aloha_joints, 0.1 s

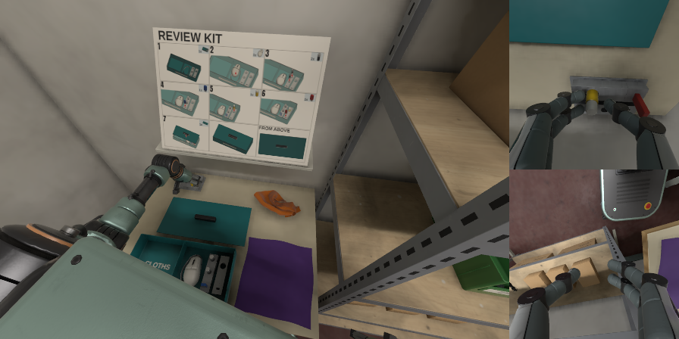R joints -46 5 135 0 -79 -84, 220 -259 879, 18 -5 -98, 4 100 -4, 39, tips 0 -29 146, 12 27 147, -12 27 147. L joints 8 35 72 34 -61 -88, 524 511 850, 37 8 -93, -21 98 0, 27, tips 0 23 145, 12 -21 147, -12 -21 146. Torso joints 839. Base. Head 22 50. Camera 123 30 1596, 60 24 -77, 37 -93 0
[0.134, 0.606, 1.261, 0.590, -1.065, -1.528, 0.21, 0.000, 0.023, 0.145, 0.012, -0.021, 0.147, -0.012, -0.021, 0.146, -0.796, 0.096, 2.357, 0.007, -1.382, -1.458, 0.31, 0.000, -0.029, 0.146, 0.012, 0.027, 0.147, -0.012, 0.027, 0.147, 0.839, 0.000, 0.000, 0.000, 0.383, 0.872]

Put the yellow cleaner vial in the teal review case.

[0.134, 0.607, 1.261, 0.590, -1.065, -1.528, 0.15, 0.000, 0.019, 0.145, 0.012, -0.017, 0.147, -0.012, -0.018, 0.146, -0.796, 0.095, 2.357, 0.006, -1.382, -1.458, 0.31, 0.000, -0.029, 0.146, 0.012, 0.029, 0.147, -0.012, 0.029, 0.147, 0.839, 0.000, 0.000, 0.000, 0.383, 0.872]
